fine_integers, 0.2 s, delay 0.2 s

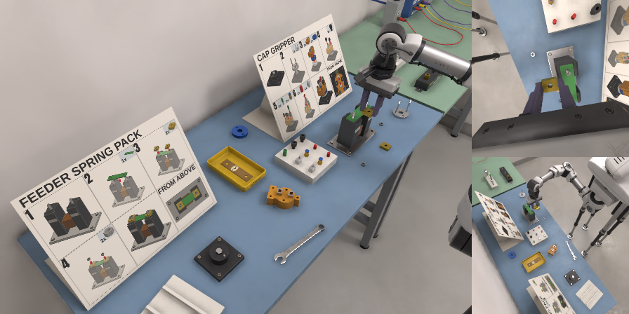R 634 -256 1043, 0 1 -100, 100 -1 0, 30. Base. Camera 305 697 1736, 48 -53 -69, -74 -67 0
63368,-25578,104327,-22315,-22039,-80,2951,0,0,0

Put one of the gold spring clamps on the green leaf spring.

67468,-25152,103957,-22353,-22079,-87,17,2,1,0
